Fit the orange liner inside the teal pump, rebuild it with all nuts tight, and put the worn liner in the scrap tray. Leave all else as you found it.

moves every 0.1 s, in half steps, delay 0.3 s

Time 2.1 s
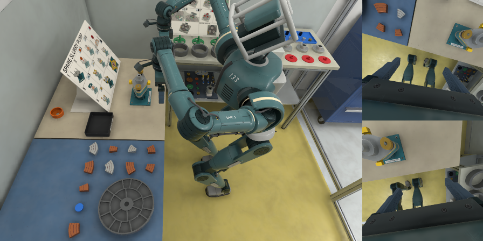C552 R490674496499600500491500600110e546608546 L493665412501600499491501600110e522628346

hold
B500500502
B502502508
B503503517
B505505525
B506506533
B508508541
B509509548
B510511555
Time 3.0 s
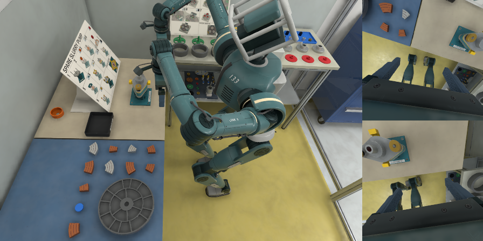C552 R487674490499600500486500599110e540608542 L493665406501600499487501599110e525628341

B510512560
B511513565
B513514571
B514515575
B514515578
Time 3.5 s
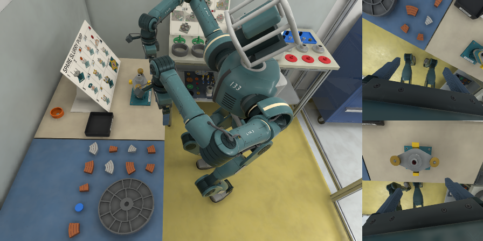C552 R474674463500600500468500595110e517608524 L496665382501600500468501595110e540628324

B514516580
B514516582
B514516582
B514517583
B515517582
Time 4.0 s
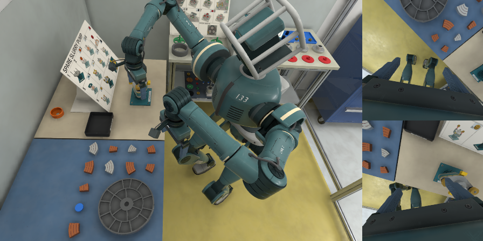C552 R466674419500600500442500582110e489608489 L510665347501600500443501582110e568628304

B514516579
B513515577
B513514573
B512513569
B512512564
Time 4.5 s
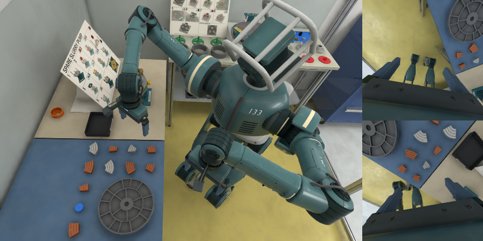C552 R471674370500600500420500560110e472608445 L535665315501600500420500560110e603628292

B510511558
B509510552
B508509545
B507508538
B506506530
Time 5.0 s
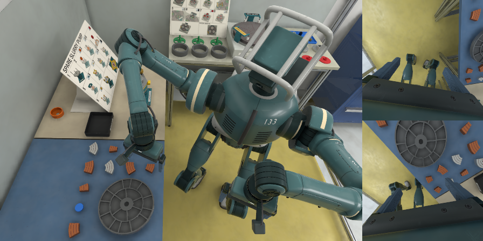C552 R486674333500600500407500538110e468608405 L562665296501600500408501538110e634628291

B504504522
B503502513
hold
hold
hold
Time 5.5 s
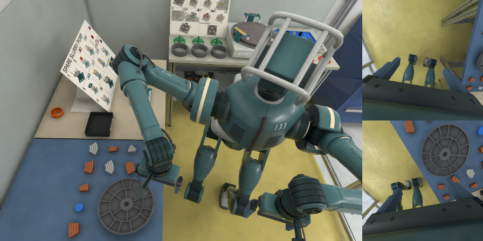C552 R498674315500600500403500525110e471608385 L578665289501600500403500526110e650628293

hold
hold
R491504506500522500468
R481506514502548501500
R464512524502574501500
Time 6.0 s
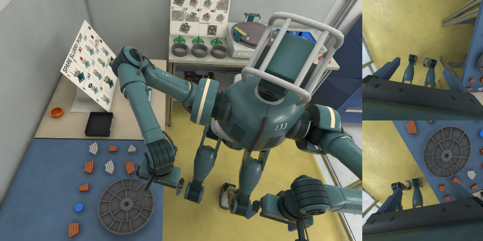C552 R499674314500600500403500525110e471608384 L579665288501600500403501525110e651628293

R447518532500594500500
R433524542500602500500
R426528549500602500500
R421528553502602501500
R416528554502604504500e497514558
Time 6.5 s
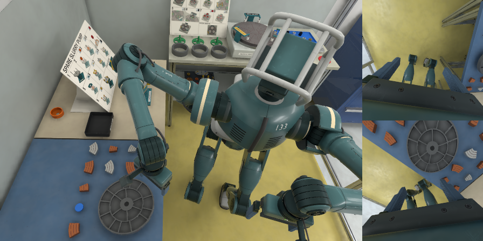C552 R491676319500600500428500570081e469609390 L579665288501600500403501525110e651628293

R412528557504602508500e507500550
R405526564505604511500e513492545
R398524569506602516500e520482535
R393524573506604521500e523474523
R391524576505604525500e524470511
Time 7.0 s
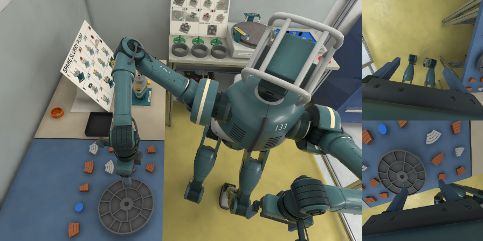C552 R469684333499600501517499599078e467614406 L579665288501600500403501525110e651628293

R387522579504602529500e521470497
R382518583501602534500e518474491
R384516584499600538500e512478482
R383514585497598541500
R380512586493598546500
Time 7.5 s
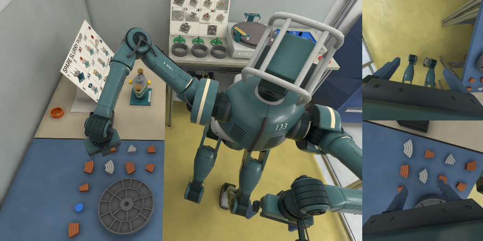C552 R440691354486598512591508541078e472608412 L579665288501600500403501525110e651628293

R384510584488594550500
R387510583484592552500
R388512584481590554500
R394514583477588557500
R403518580474586557500
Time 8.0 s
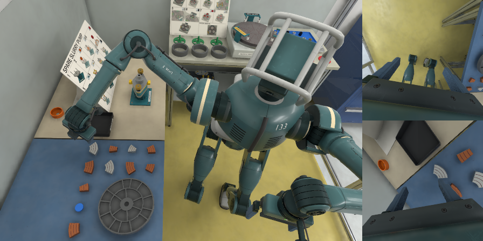C552 R409695376468591527578541454078e473606406 L579665288501600500403501525110e651628293

R409524579468584558500
R422530573464580560500
R434532567463576559500
R449530555465564549500
R461530544472550539500
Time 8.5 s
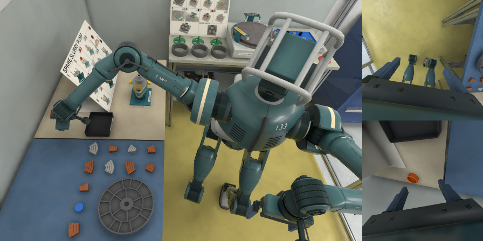C552 R383700399454579540494543410078e466615400 L579665288501600500403501525110e651628293

R473528533481532526500
R482524524488516514500
R487516516497506505500
R493510510
R498506503
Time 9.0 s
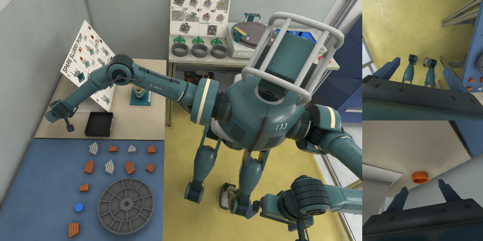C552 R370709413447571546437503423078e460627398 L579665288501600500403501525110e651628293

R500502500
hold
hold
R494508506
R487516513
R482524519
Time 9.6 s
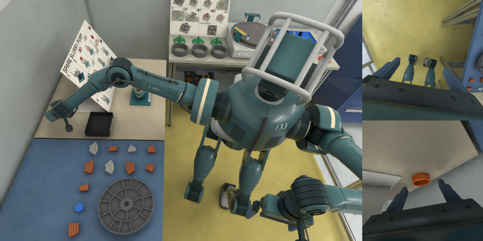C552 R368711415447571546435500424078e458630399 L579665288501600500403501525110e651628293

R481526521
R481526521
R482524519
R487518516
R492512512499500502460
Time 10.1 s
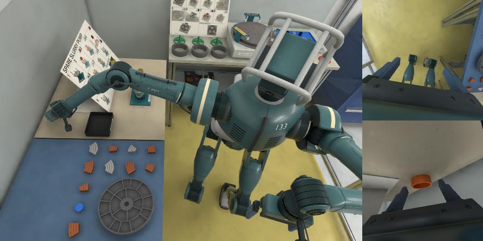C552 R365716419447571546435500424078e457637402 L579665288501600500403501525110e651628293

R497504505499500502460
R497500501500500500460
R498500499500500500460
R500502500500500500460
R500502500500500500490
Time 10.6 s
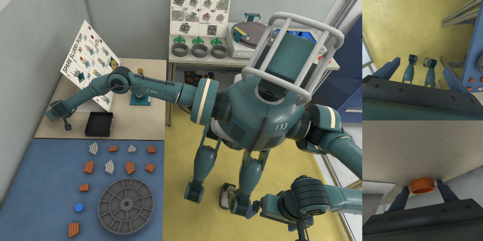C552 R362720423446571546435500424067e456643404 L579665288501600500403501525110e651628293

R501498498500500500490
R503486495500500500490
R507470490
R523452472
R544444452
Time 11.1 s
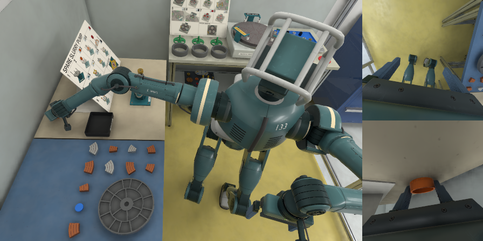C552 R362720422447571546435500424057e456643404 L579665288501600500403501525110e651628293

R558450438
R570462431501502498500
R583472440501508498500
R593478454500516500500
R603482472500524500500
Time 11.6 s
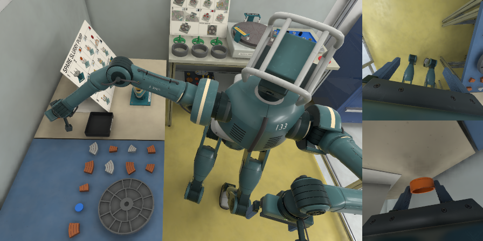C552 R370708413446570546435499424057e460626397 L579665288501600500403501525110e651628293

R608488486501528498500
R611492495501530498500e532458492
R610496504501532498500e523468527
R611498510498536499500e516476552
R611498514500536500500e509486562
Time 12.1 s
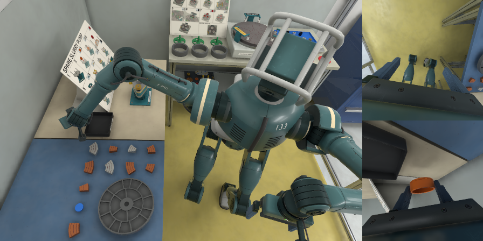C552 R396703402454570554424500435057e470609385 L579665288501600500403501525110e651628293

R608502515501536498500e505494561
R608508515501536498500e503496538
R608518515501536498500
R599530513500532500500
R573550510500524500500
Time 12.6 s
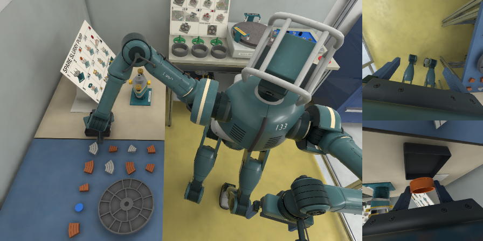C552 R425702405473571565407499462057e475603397 L579665288501600500403501525110e651628293

R543566507501516498500
R519564503e465544477
R507554500e474536478
R503536499
R500520500
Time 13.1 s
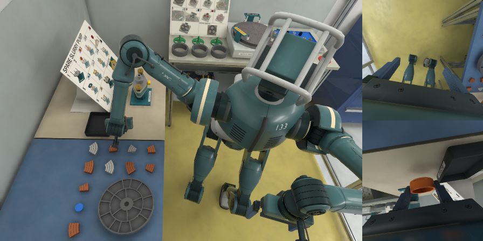C552 R447713408490570570401500486057e471607396 L579665288501600500403501525110e651628293

R500508500
R500508500
hold
hold
R500508500498500499515
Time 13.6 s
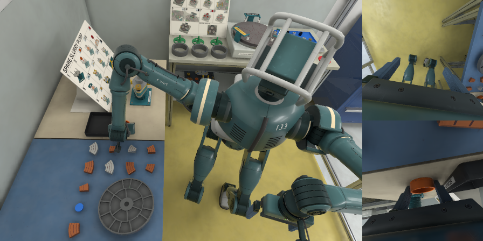C552 R448721408491570570401500487057e467613393 L579665288501600500403501525110e651628293

hold
hold
R494504501500500500500
R494496501
R497480498
R498450489498500499500
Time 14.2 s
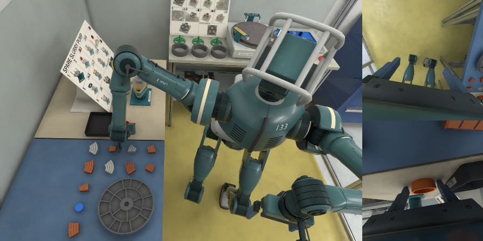C552 R449721408491571570401500487071e467613393 L579665288501600500403500525110e651628293

R498418477493500500500
R492404466480504501469
R483404453466508501500e567438576
R475410440452510499500e554472618
R470418434443512498500e535514641
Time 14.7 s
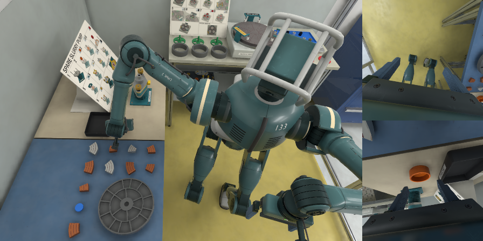C552 R448708404491574567401499487071e473604395 L579665288501600500403501525110e651628293

R469420431439514498500e518546635
R469422431440516496500e508550599
R472432438448514494500e503538560
R481452453462510496500
R489472473478506497500
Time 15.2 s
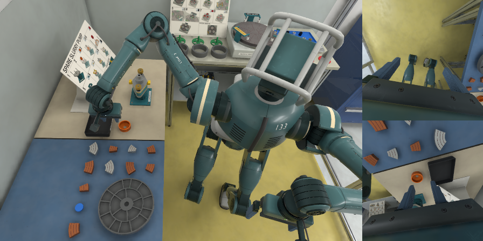C552 R441684388496597525400496500041e486601426 L579665288501600500403501525110e651628293

R495488489491502499500
hold
hold
B500500497
B500500489
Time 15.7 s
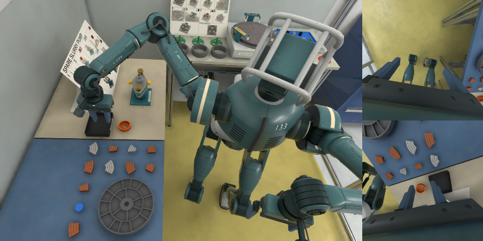C552 R437675380500600500400500506041e487607435 L579665288501600500403501525110e651628293

B500500477
B500500464
B500500453
B500500443
B500500436
B500500429
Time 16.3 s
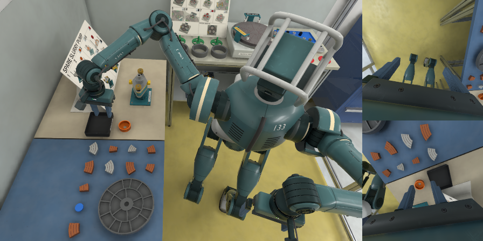C552 R437675390500600500401500513041e490607441 L572665289501600500405501531110e644628290

B500500426
B500500424
B500500425
B500500429
B500500434
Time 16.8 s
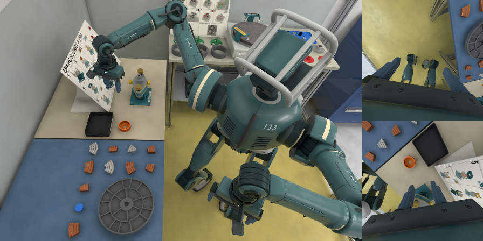C552 R441675428500600500407500537041e505607465 L547665297501600500416501554110e617628280

B500500441
B500500451
B500500461
B500500474
B500500487
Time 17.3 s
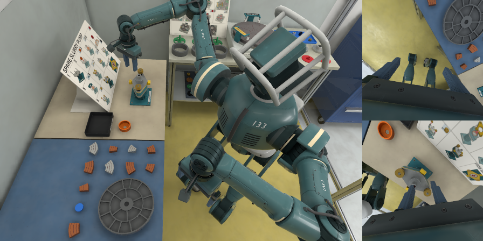C552 R455675465500600500420500560041e526607484 L524665311501600500432501573110e588628276

hold
hold
hold
hold
R499526497500498500500
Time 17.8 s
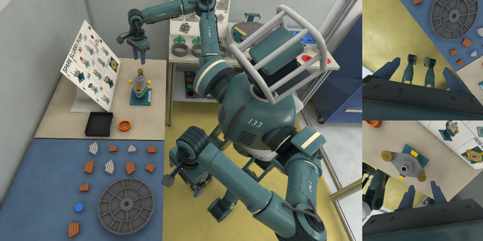C552 R462675476500600500425500566041e534607489 L517665317501600500439501579110e578628277

R497550493
R499554494
R499540497
R500522500
hold
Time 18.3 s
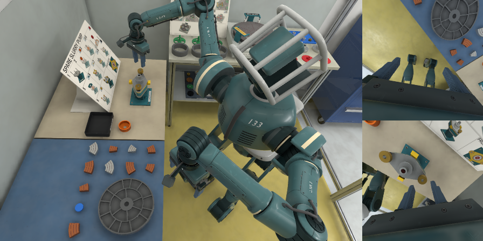C552 R462680475500600500424500566041e533608490 L518665317501600500439501579110e578628277

hold
hold
R502512501500536500500
R502526501500566500500
R502526501500550500500
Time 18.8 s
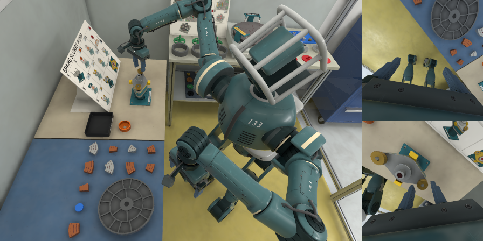C552 R462686475500600500424500566041e531609490 L518665317501600500439501579110e578628277

R501518498500518500460
hold
R500502500
hold
R500500500500490500500e503510509
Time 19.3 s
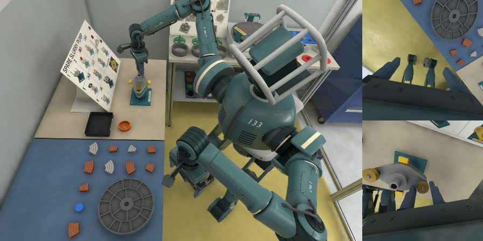C552 R462691475500600500450500586030e529606488 L518665317501600500439501579110e578628277

R500500500499450502500
R500500500497406501500
R500500500498386499500
R498500499498382499500
R498500499498382499500e504540527
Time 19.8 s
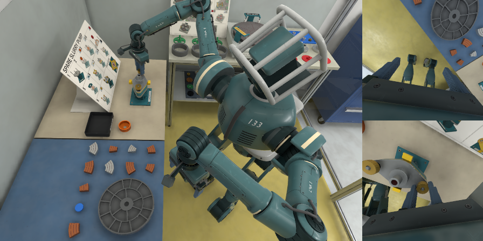C552 R462691476500600500429500571029e530608490 L518665317501600500439501579110e578628277

R498500499498382499500
R498500499498382499500
R498500499498382499500
R498500499498382499500e499534516
R497498498498380499500
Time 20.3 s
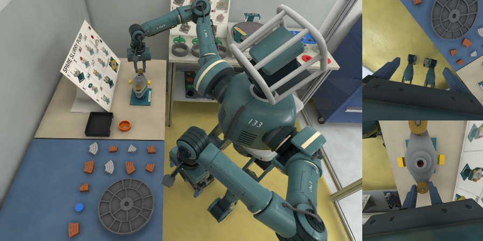C552 R462691476500600500405500469029e532618496 L518665317501600500439501579110e578628277

R497498498498380499500
R497498498498384499500
R497498498497384501500e498528511
R497498498497382501500
R497498498497382501500
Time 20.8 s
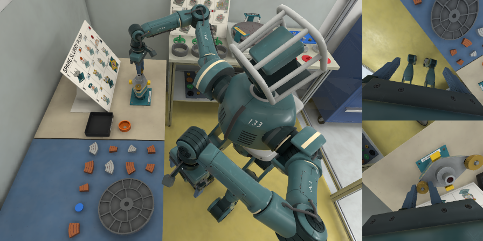C552 R462691476501600500485500401029e532626500 L518665317501600500439501579110e578628277

R495498497497382501500
R495498497497382501500e496526507
R495498497496382499500
R495498497497382498500
R495498497498382499500
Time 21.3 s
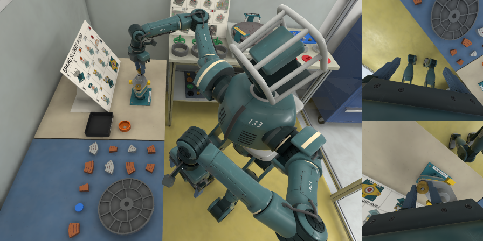C552 R462691476500600501582501442029e532631502 L518665317501600500439501579110e578628277

R495498497498380499500e497520505
R497498498498382499500
R497498498498382499500
R497498498498382499500
R497498498498380499500e493518503
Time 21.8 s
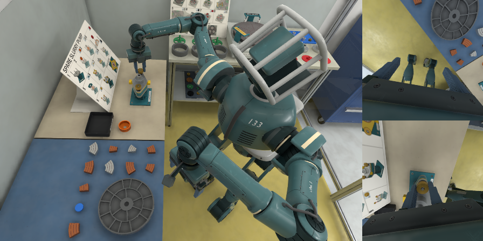C552 R462691476500600501588500547029e531636504 L518665317501600500439501579110e578628277

R497498498498388499500
R497498498500432500500
R497498498500476500500
hold
hold
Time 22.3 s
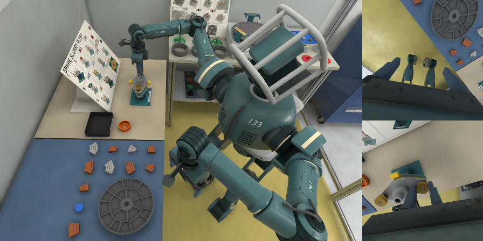C552 R462691476500600500504500600029e531640505 L518665317501600500439501579110e578628277

R498498499499502502510
R500498500499510502509
R502498501500550500500
R502500501500592500500
R500500500500612500500e501492498
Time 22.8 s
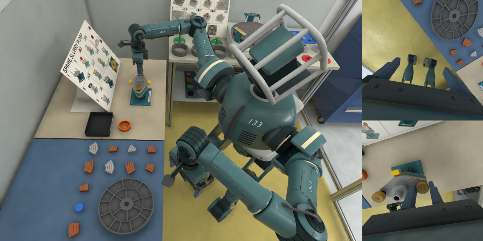C552 R462690476500600500500500600036e531640505 L518665317501600500439501579110e578628277

R500500500500614500500
R500500500500614500500
R500500500500614500500
R500500500500616500500e502486497
R500500500500616500500
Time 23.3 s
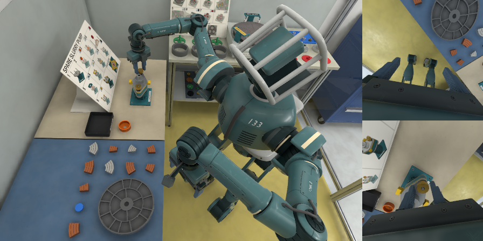C552 R462690476500600500577500564038e531638504 L518665317501600500439501579110e578628277

R500500500502616501500
R500500500502616501500e502486497
R500500500500614500500
R502500501500616500500
R502500501500614500500
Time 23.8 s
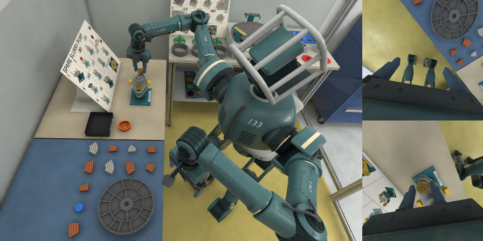C552 R462690476500600500593500462038e532633503 L518665317501600500439501579110e578628277

R501500498500616500500e502482494
R500500500500616500500
R500500500502616501500
R500500500503616499500
R500500500500616500500e498478489
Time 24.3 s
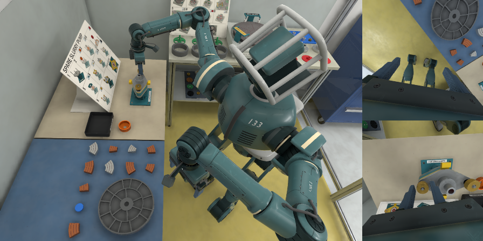C552 R462690476500600500510500400038e532628501 L518665317501600500439501579110e578628277

R500500500500614500500
R502500501500616500500
R500500500500616500500
R500500500500606500462e497476486
R500500500501568498500
